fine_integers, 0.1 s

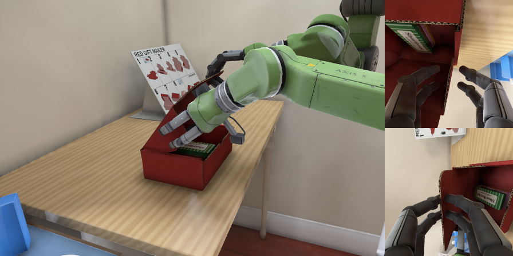R 375 -18 223, 93 1 -38, -38 0 -93, 0, tips 18 -15 144, 18 -1 143, -18 -1 143, -18 -15 144. L 422 118 133, 80 -17 -58, 11 98 -14, 37, tips 18 27 146, 18 -26 146, -18 -26 147, -18 26 147. Base. Camera 154 637 357, 38 -86 -35, -92 -39 -3
37514,-1765,22344,-14861,14866,-9939,0,1830,-1472,14420,1842,-94,14275,-1842,-126,14302,-1842,-1493,14427,42186,11825,13342,478,21912,-2123,3663,1849,2699,14632,1842,-2564,14641,-1842,-2609,14676,-1842,2605,14652,0,0,0

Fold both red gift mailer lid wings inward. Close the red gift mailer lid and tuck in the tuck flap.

37527,-1763,22411,-14822,14799,-10003,0,1830,556,13371,1842,-2874,12190,-1842,-3016,12115,-1842,1733,12563,40499,12305,14540,496,21962,-2076,6726,1849,4460,14632,1842,-4429,14642,-1842,-4475,14677,-1842,4419,14652,7,2,1
